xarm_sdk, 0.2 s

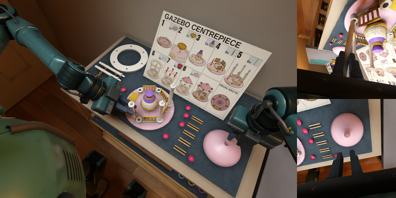R 441 -335 179, 1 0 -100, 1 -100 0, 17. L 350 -15 159, 32 -65 -69, 94 32 13, 13. Base. Camera 168 -213 647, 43 30 -85, 57 -82 0
right.set_servo_cartesian([441.2, -335.3, 179.4, -180.0, -0.5, 0.5])
right.set_gripper_position(134)
left.set_servo_cartesian([350.2, -15.2, 158.7, 169.4, 45.4, 101.3])
left.set_gripper_position(98)
base.move(0.0, 0.0, 0.0)

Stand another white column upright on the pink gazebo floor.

right.set_servo_cartesian([441.3, -335.4, 179.3, -180.0, -0.5, 0.5])
left.set_servo_cartesian([363.1, -20.2, 148.1, 167.1, 48.7, 100.2])
left.set_gripper_position(61)
base.move(-0.1, 0.0, 0.0)
